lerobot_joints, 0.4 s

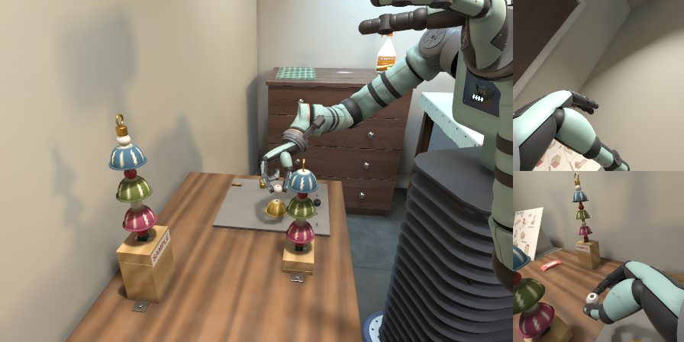R joints 40 34 -35 103 52 -55 89, 548 -31 117, 5 77 -64, 100 -7 0, 6, tips 13 26 104, 13 54 105, 5 37 56. L joints 44 18 18 132 19 -81 105, 545 314 476, 94 -35 1, -33 -88 -34, 81, tips 13 10 103, 18 -89 104, 3 -90 105. Torso joints 234. Base. Camera 691 601 483, -13 -88 -45, -99 16 -1
{"right_j1.pos": 39.7, "right_j2.pos": 33.9, "right_j3.pos": -35.2, "right_j4.pos": 103.4, "right_j5.pos": 51.7, "right_j6.pos": -55.1, "right_j7.pos": 89.3, "right_grip.pos": 8, "right_thumb_x.pos": 12.9, "right_thumb_y.pos": 26.4, "right_thumb_z.pos": 104.3, "right_index_x.pos": 13.0, "right_index_y.pos": 53.6, "right_index_z.pos": 104.8, "right_middle_x.pos": 5.3, "right_middle_y.pos": 36.6, "right_middle_z.pos": 56.5, "left_j1.pos": 43.7, "left_j2.pos": 18.2, "left_j3.pos": 17.8, "left_j4.pos": 131.5, "left_j5.pos": 19.4, "left_j6.pos": -80.9, "left_j7.pos": 104.9, "left_grip.pos": 100, "left_thumb_x.pos": 12.7, "left_thumb_y.pos": 10.3, "left_thumb_z.pos": 103.3, "left_index_x.pos": 17.8, "left_index_y.pos": -89.0, "left_index_z.pos": 104.3, "left_middle_x.pos": 3.4, "left_middle_y.pos": -89.5, "left_middle_z.pos": 105.3, "t1.pos": 233.9, "forward.pos": 0.0, "left.pos": 0.0, "turn_left.pos": 0.0}

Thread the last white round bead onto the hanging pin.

{"right_j1.pos": 45.2, "right_j2.pos": 20.6, "right_j3.pos": -30.7, "right_j4.pos": 115.0, "right_j5.pos": 41.1, "right_j6.pos": -92.5, "right_j7.pos": 121.8, "right_grip.pos": 0, "right_thumb_x.pos": 12.7, "right_thumb_y.pos": 31.8, "right_thumb_z.pos": 103.3, "right_index_x.pos": 13.6, "right_index_y.pos": 49.2, "right_index_z.pos": 103.6, "right_middle_x.pos": 5.2, "right_middle_y.pos": 36.6, "right_middle_z.pos": 56.8, "left_j1.pos": 43.7, "left_j2.pos": 18.2, "left_j3.pos": 17.8, "left_j4.pos": 131.5, "left_j5.pos": 19.4, "left_j6.pos": -80.8, "left_j7.pos": 104.9, "left_grip.pos": 100, "left_thumb_x.pos": 12.7, "left_thumb_y.pos": 10.2, "left_thumb_z.pos": 103.3, "left_index_x.pos": 17.8, "left_index_y.pos": -89.0, "left_index_z.pos": 104.3, "left_middle_x.pos": 3.4, "left_middle_y.pos": -89.4, "left_middle_z.pos": 105.3, "t1.pos": 233.9, "forward.pos": -0.1, "left.pos": -0.1, "turn_left.pos": 0.0}
